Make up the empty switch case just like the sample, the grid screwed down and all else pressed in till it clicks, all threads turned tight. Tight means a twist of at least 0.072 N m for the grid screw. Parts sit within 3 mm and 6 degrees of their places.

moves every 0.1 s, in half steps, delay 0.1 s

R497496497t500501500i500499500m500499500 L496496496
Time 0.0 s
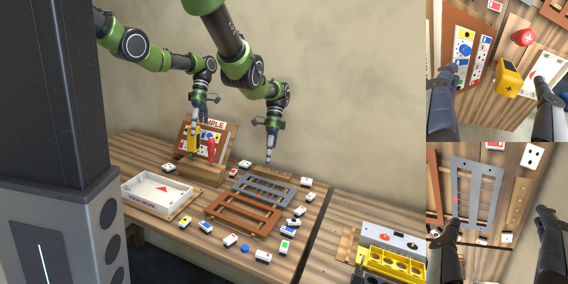C525 R561635522500600500524500597126t500425646i512574647m488574647e523546470 L490616537500600500475500403126t500575645i512426647m488426647e435534495

R494500497501506496500t500509500i500491500m500491500 L494498497503500497500
R493506499503516492500t500512500i500488500m500488500 L494498497506500494500
R484514501507538479500t500511499i500489499m500489499 L493498496511500486500
R477522503512562466500t500510499i500490499m500490499 L492496494520500478500
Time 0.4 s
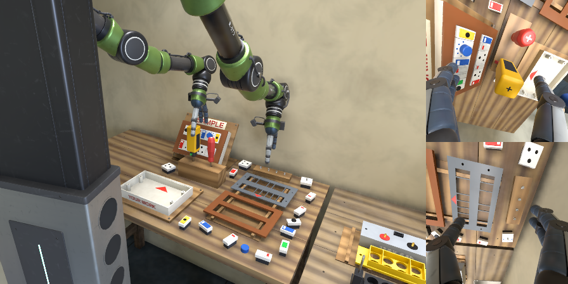C525 R561636522502600501529499596111t500435646i512563647m488563647e522547470 L490616537501600501475502403126t500575645i512426647m488426647e434536494

R467526501517584458500t500511500i500489500m500489500 L485492490526500469500
R463524500522600454500t500512500i500488500m500488500 L479488487532500464500
R460520497523610455500t500512500i500488500m500488500 L465476481534500461500
R458514494527614459500t500512500i500488500m500488500 L448462473537500458500
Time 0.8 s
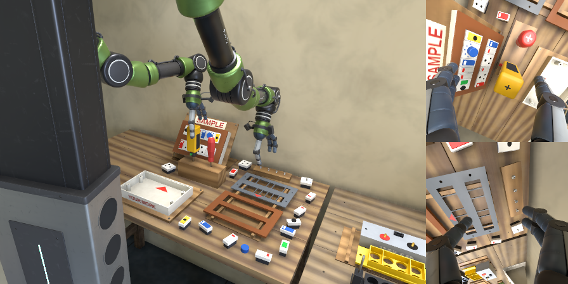C525 R557640523526597503564481574083t500449645i512549647m488549647e515555463 L489615536517597515477519404126t500575645i512426647m488426647e424551485

R453510490527618465500t500512500i500488500m500488500 L423452467539508462500
R451506484531618472500t500512500i500488500m500488500 L394448461544520468500t500499500i500501500m500501500
R448504478533620479500t500512500i500488500m500488500 L372466463548540486500t500491500i500509500m500509500
R447504474534620486500t500511498i500491499m500491499 L356492467554562509500t500488500i500512500m500512500
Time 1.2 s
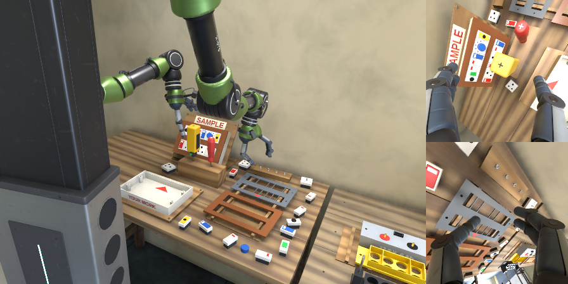C525 R551642522543590495589458519054t500464646i512535647m488535647e507563453 L477608532537587533478543412126t500574646i512427647m488427647e406566468

R445504472535622493500t500503500i500497500m500497500 L349516471552582530500t500489500i500511500m500511500
R444504471537620500500t500510498i500492499m500492499 L346528474546592544500t500489500i500511500m500511500
R444506471538620508500t500521493i500483496m500483496 L343528474533596554500t500489500i500511500m500511500
R441506468538618513500t500498501i500501501m500501501 L340524474521596558500t500489500i500511500m500511500
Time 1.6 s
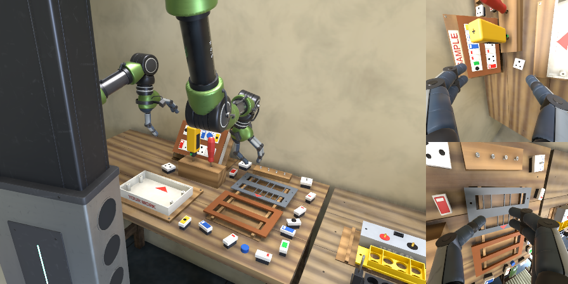C525 R543642517540590483578457454034t500475644i512526646m488526646e500568442 L455609528542582539441558444099t500559646i512443647m488443647e390572452

R438506468541618519500 L338514474509590558500t500489500i500511500m500511500
R434506467542616523500i500509502m500509502 L335506474498584558500t500489500i500511500m500511500
R430506465544612527500 L335498471489572555500t500489500i500511500m500511500
R427504462541604530500 L335492471484562552500t500495500i500504500m500504500
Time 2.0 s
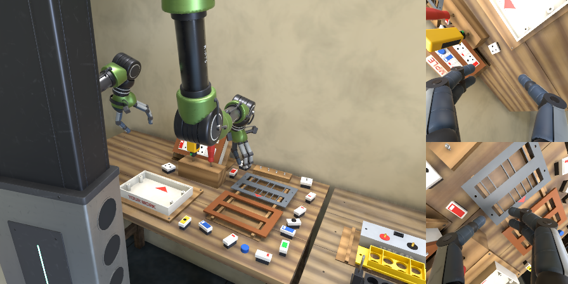C525 R533644513520597484535478409040t500471646i512528647m488528647e494572429 L430612524533591526408537485071t500545646i512456647m488456647e382573442

R437502467535584527500 L336490470480552551500t500480496i500515498m500515498
R452500474525558520500 L338486468477546548500t500494499i500505499m500505499
R470500484515532513500 L352486471478540541500t500481495i500516497m500516497
L372486474481534535500t500508502i500495501m500495501
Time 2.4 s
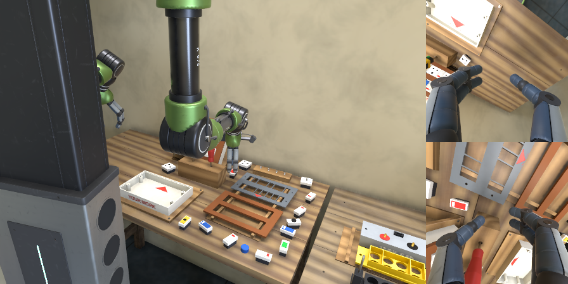C525 R523644508502600498494498400042t500470646i512529647m488529647e488573415 L404610519514599509401513510047t500531644i512467646m488467646e379573437

R494500497503506503500 L403490480486524525500t500510502
L437492487490516518500
R500500497 L463496491
hold
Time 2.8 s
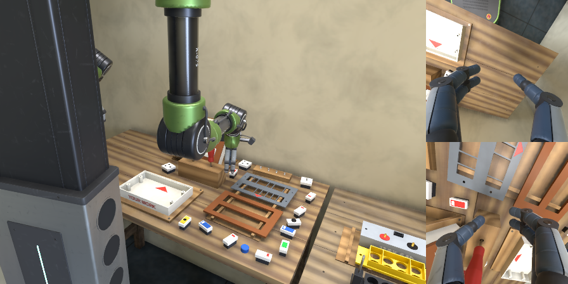C525 R522644508500600500489499401042t500470646i512529647m488529647e487573412 L389608516501600500403501523058t500538646i512463647m488463647e378573432

L493500496500502503500
hold
hold
hold
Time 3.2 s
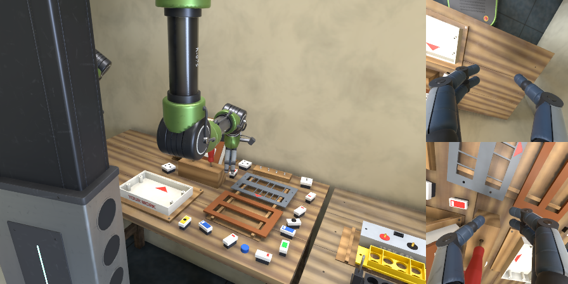C525 R522644508500600500489499401042t500470646i512529647m488529647e487573412 L387608515500600500403500524059t500539646i512462647m488462647e378573432

hold
hold
hold
R500498497
R499498496 L500498497
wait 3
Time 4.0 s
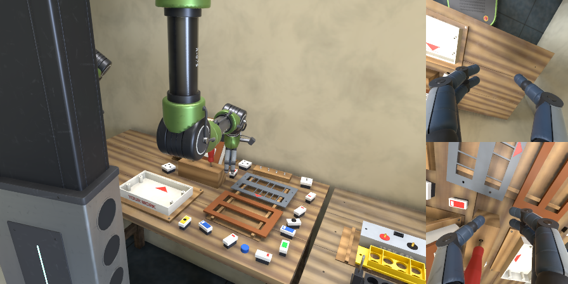C525 R522644507500600499489499401042t500470646i512529647m488529647e487573412 L387608515500600500403500524059t500539646i512462647m488462647e378573432

hold
B504500494
B514499480
B528497461
B539495446
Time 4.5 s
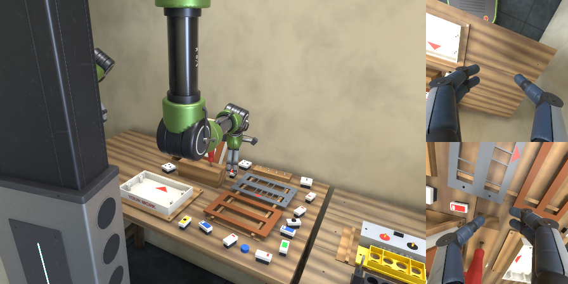C525 R526644506500600500486500401042t500470646i512529647m488529647e488573413 L392608519500600500404500528059t500539646i512462647m488462647e379573435

B546494438
B546494437
B541495444
B530497458
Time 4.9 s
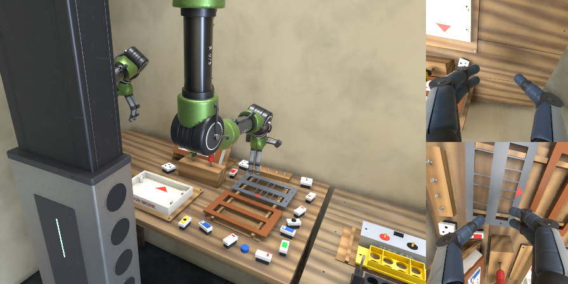C525 R549645507499600499469499405042t500470646i512529647m488529647e494573419 L419609542500600500410500544059t500539646i512462647m488462647e391573459

L493494486 B516499477
hold
hold
hold
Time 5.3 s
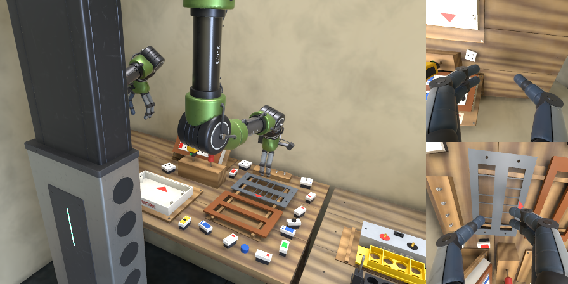C525 R557644504499600500463499407042t500470646i512529647m488529647e497573421 L429608547499600500413499549060t500539646i512462647m488462647e397573469

hold
hold
hold
hold
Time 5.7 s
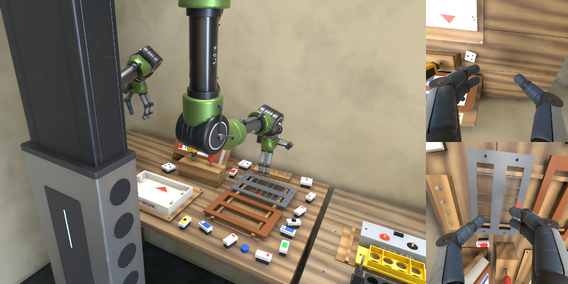C525 R556644505500600500464499407042t500470646i512529647m488529647e498573421 L428608547500600500413500549060t500539646i512462647m488462647e397573469

hold
hold
hold
hold
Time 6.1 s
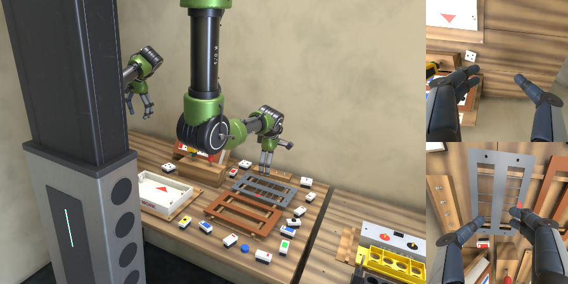C525 R556644504500600500464500407042t500470646i512529647m488529647e497573421 L428608547500600500413500549060t500539646i512462647m488462647e397573469

hold
R500512500
R497524498
R493548496
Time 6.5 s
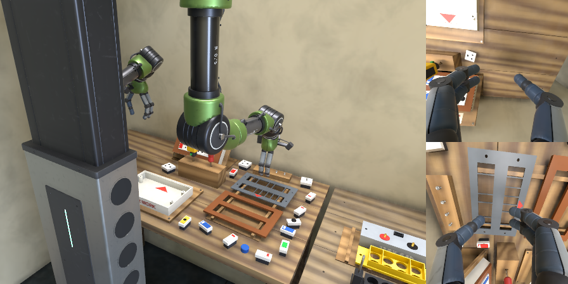C525 R556645505499600500464499407042t500470646i512529647m488529647e498573422 L429608548500600500413500549060t500539646i512462647m488462647e397573469

R491564495
R495560497501500498500
R497546498
hold
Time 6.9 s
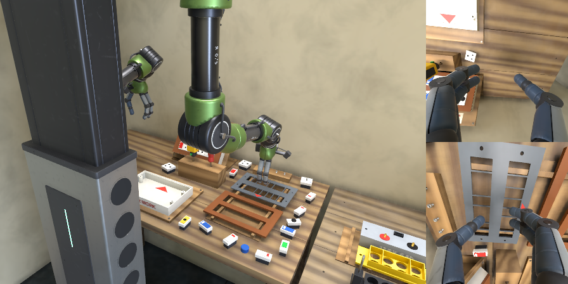C525 R555654504500600500464499407042t500470646i512529647m488529647e498573423 L428608547500600500413500549060t500539646i512462647m488462647e397573469

hold
hold
R499500497
hold
hold
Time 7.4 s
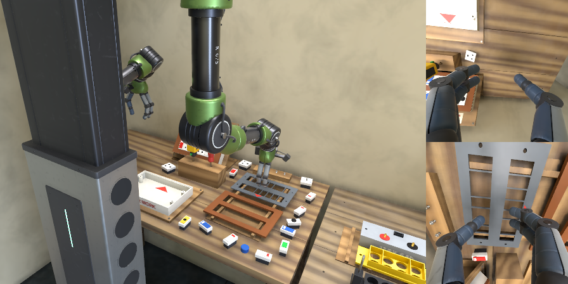C525 R555656504500600500464500407042t500470646i512529647m488529647e499573423 L429608547500600500413500549060t500539646i512462647m488462647e397573469

hold
R500508500
R498520499
R498536499
R498546499t500505500i500496500m500496500
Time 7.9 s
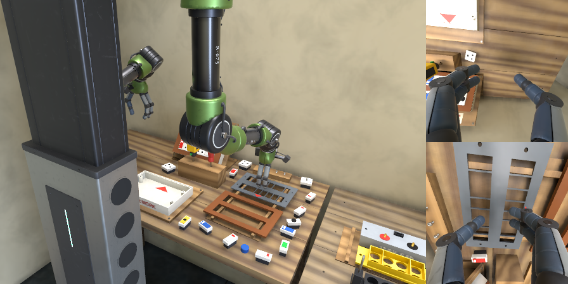C525 R556658504500600500464500407042t500470646i512529647m488529647e499573423 L429608547500600500413500549060t500539646i512462647m488462647e397573469

R498542499t500512500i500488500m500488500
R498530499t500504499i500497499m500497499
R500516500t500502500i500498500m500498500
Rt500501500i500498500m500499500
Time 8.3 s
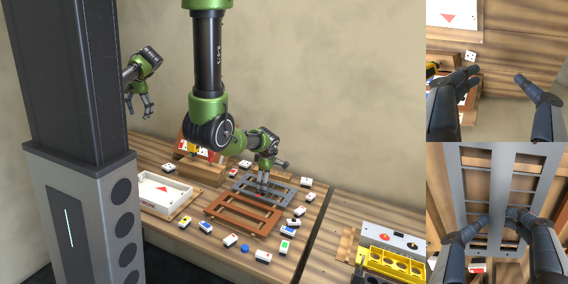C525 R555664504500600500464500407029t500477645i512524647m488522646e501573425 L429608547500600500413500549060t500539646i512462647m488462647e397573469

Rt500507498i500494499m500494499
Rt500512496i500490497m500491497
Rt500514495i500488496m500490497
Rt500511497i500489497m500493498
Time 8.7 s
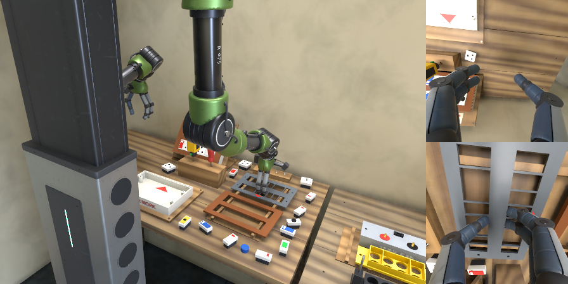C525 R555665504500600500464500407025t500479645i512523647m488519646e501573426 L429608547500600500413500549060t500539646i512462647m488462647e397573469

Rt500508498i500491498m500495499
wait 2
R498496499
R498488499
R497468498502500501500
R494442499503500502500
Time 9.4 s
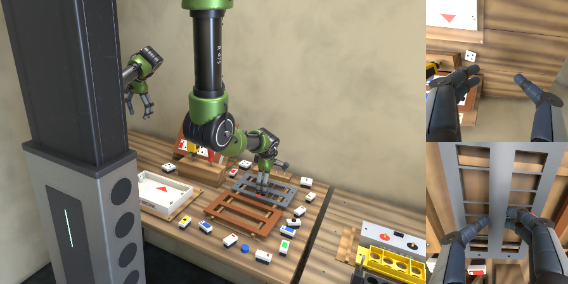C525 R556665504500600500464500407026t500479645i512523647m488519646e501573426 L429608547500600500413500549060t500539646i512462647m488462647e397573469

R481404500509500508500
R465370500515498514500
R447348499519492516500t500509497m500494498
R434342494519484516500t500510497i500490497m500493498
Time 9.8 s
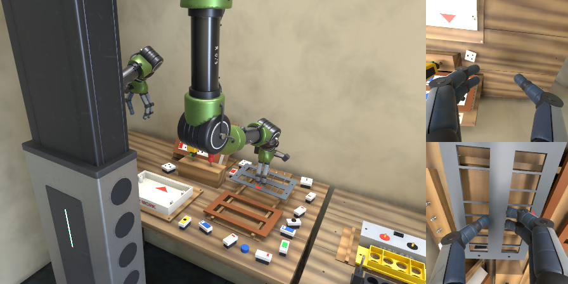C525 R553653505497600504464502407026t500479645i512523647m488519646e497573421 L429608547500600500413500549060t500539646i512462647m488462647e397573469

R419346487517472515500t500512496i500489496m500492497
R406354482512460512500i500488496
R391370475509442505500
R380388471504428498500
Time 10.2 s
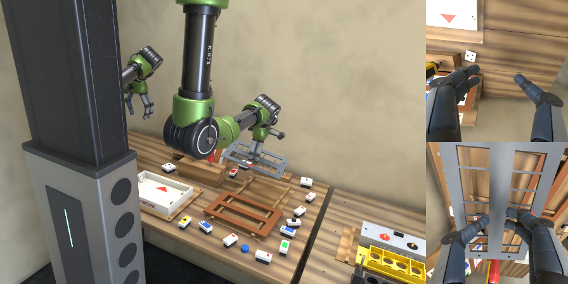C525 R542629504489599512474509404025t500479645i512522646m488519646e490572412 L429608547500600500413500549060t500539646i512462647m488462647e397573469

R376414466499414490500
R379436466496406484500
R387458463495402481500
R396470464494400478500
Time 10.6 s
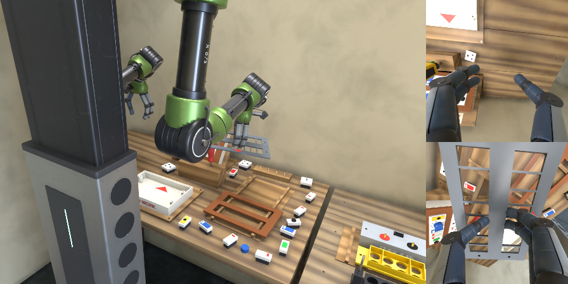C525 R524613499489599508515510402025t500479645i512522646m488519646e488571405 L429608547500600500413500549060t500539646i512462647m488462647e397573469

R404480462497400477500
R408486462497400477500
R414492461500400477500
R418496461501400479500
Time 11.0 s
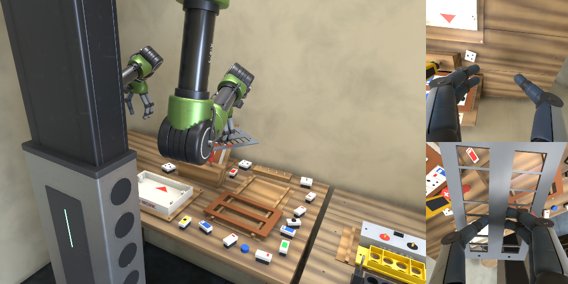C525 R508609493499600502564502423025t500479645i512522646m488519646e490570399 L429608547500600500413500549060t500539646i512462647m488462647e397573469

R422500463502400480500
R424506464501400482500
R427514466500400484500
R428520469501400487500
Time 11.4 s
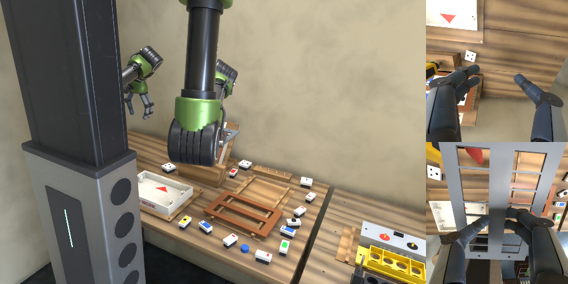C525 R496609488510599505594493467025t500479645i512522646m488519646e495569395 L429608547500600500413500549060t500539646i512462647m488462647e397573469

R427530471500398488500
R426540475499398490500
R424556479497398494500
R421572484492400498500
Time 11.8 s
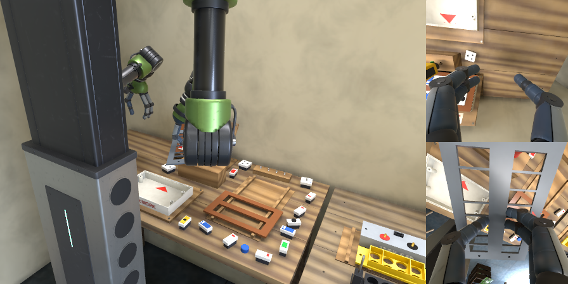C525 R485613484513598512597485520025t500479645i512522646m488519646e501569395 L429608547500600500413500549060t500539646i512462647m488462647e397573469

R416594490488402500500
R411614494485404503500
R410630498481410505500
R415638499477418507500
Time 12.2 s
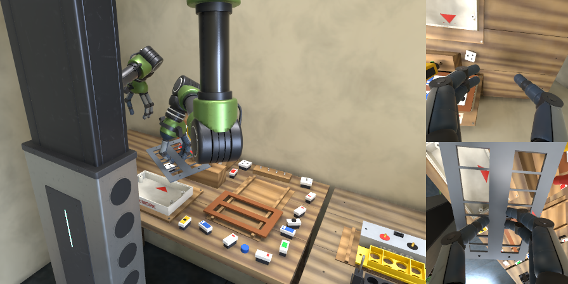C525 R473626482508599513572485568025t500479645i512522646m488519646e505571404 L429608547500600500413500549060t500539646i512462647m488462647e397573469

R429630498477436507500
R445614495481452505500
R465580496488472505500
R481550496494484503500
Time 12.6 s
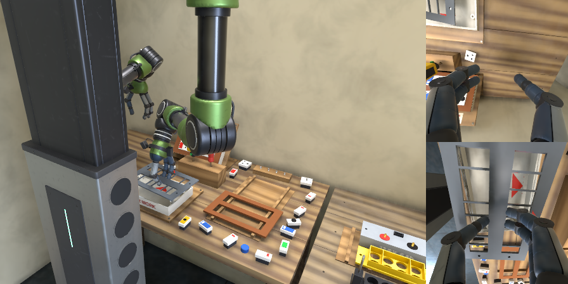C525 R460647482501600503541497591025t500479645i512522646m488519646e501573419 L428608548500600500413500549060t500539646i512462647m488462647e397573469

R493524496
hold
hold
hold
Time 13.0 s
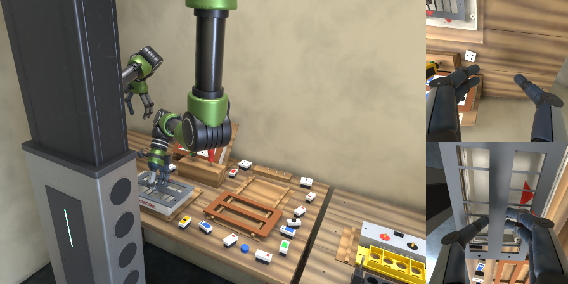C525 R458654481500600500534500594025t500479645i512522646m488519646e499573423 L428608547500600500413500549060t500539646i512462647m488462647e397573469

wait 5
R495504509
R488508521502500501500
R480514537
R476520544503500502500
